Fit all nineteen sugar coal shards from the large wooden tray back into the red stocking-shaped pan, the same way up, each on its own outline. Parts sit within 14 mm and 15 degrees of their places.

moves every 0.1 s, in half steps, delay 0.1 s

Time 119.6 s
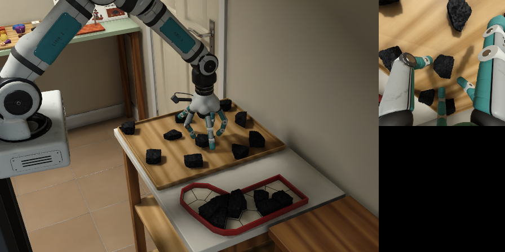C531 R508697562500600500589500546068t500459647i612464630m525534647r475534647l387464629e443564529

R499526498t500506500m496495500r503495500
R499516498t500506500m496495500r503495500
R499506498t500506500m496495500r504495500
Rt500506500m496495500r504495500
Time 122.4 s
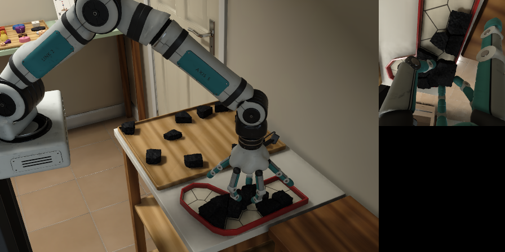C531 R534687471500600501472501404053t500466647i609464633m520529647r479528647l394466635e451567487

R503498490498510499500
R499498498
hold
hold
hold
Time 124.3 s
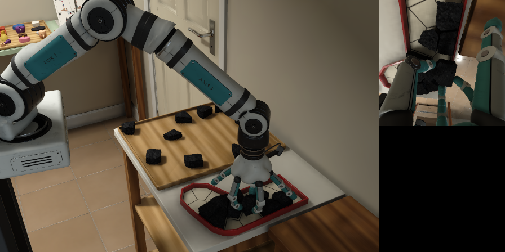C531 R534694470500600500468500405053t500466647i609464633m520528647r480528647l394466635e454570486

R497522503
R496520507
R498518508
R499516504
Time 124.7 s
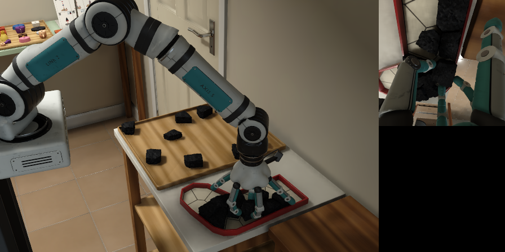C531 R534699472500600500468500405053t500466647i609464633m520528647r480528647l394466635e456573487

R500514500
R500510500
R500508500
R498506499500502500500
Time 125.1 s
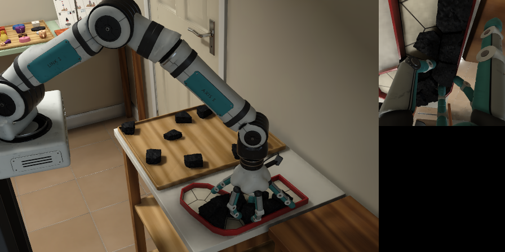C531 R535702472500600500468500405053t500466647i609464633m520528647r480528647l394466635e457575486

R498502499
R498500499
Rt500504499m498498500r501498500
hold
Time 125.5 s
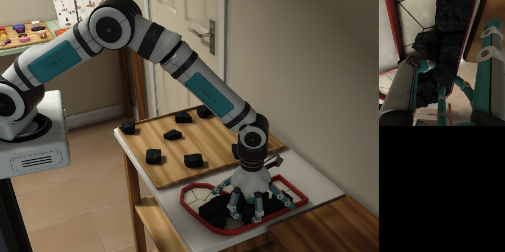C531 R535702472500600500467500405053t500466647i609464633m520528646r479528647l394466635e457575486

Rt500503499
Rt500501500m500499500r501500500
R498498499t500499500m501500500r500501500
R498496499m501501500
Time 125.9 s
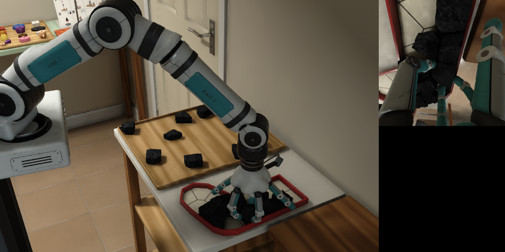C531 R535702472500600500467500405054t500465647i609464633m520528647r479528647l394466635e457575486

R498492499t500499500
R498478499m501501500r499502500
R498464501501498498500t500497500m502503500r498503500
R494458507500492500500t500493500i501500499m504506500r496506500l498499498
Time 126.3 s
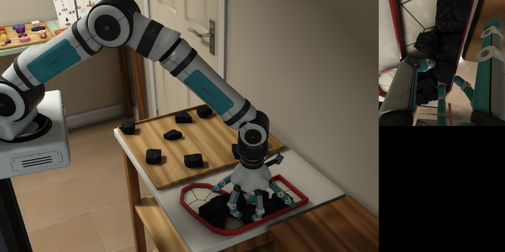C531 R535698472500600500468500405057t500464647i609464633m522529647r478530647l394466635e455572487

R488460513500484500500t500492500i503499497m505507500r495506500l496499496
R479472532500462500500t500494499l495498495
R468486552500438500500l495498496
R457494569500418500500i504499496m500501500
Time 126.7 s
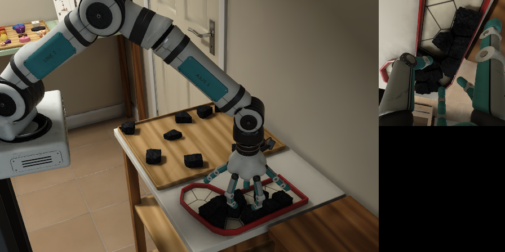C531 R530692478500600500496500400073t500456647i608464633m526536647r474535647l389464631e451566490

R451498578500408500500
R450498580500404500500r500500499
R450498580500402500500
R450498582500402500500
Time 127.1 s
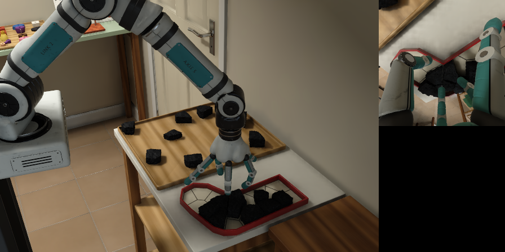C531 R520692496500600500563499422073t500455646i609465633m526536647r474536646l388463630e445559498

R448498582500402500500l499500499
R450500580500402500500
R450500580500402500500
R450502580502404501500
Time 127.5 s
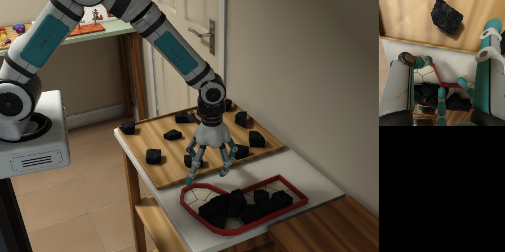C531 R509692514501600499599499486073t500455646i609465633m526536647r474536646l387463629e440555506

R451504578502406501500
R455506569499414502500
R463504556500428500500
R476504535502454501500
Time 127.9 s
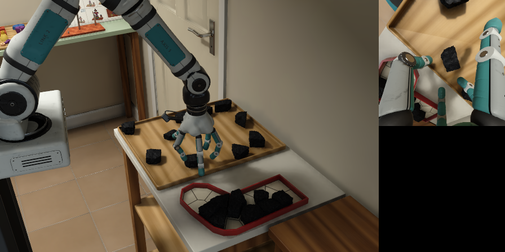C531 R500694530501600500587499549073t500455646i609465633m526536647r474536646l387463629e436553513

R487502517502478501500
R495502505500492500500
R498498499500498500500
hold
